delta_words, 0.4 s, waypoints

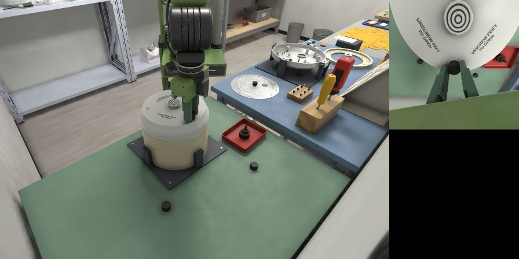R -9 406 522, 0 100 0, 51 0 86, 24. Base. Camera 585, 0 66 75, 100 0 0

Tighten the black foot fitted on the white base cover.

R right 0 cw 37 close 10 B500500500
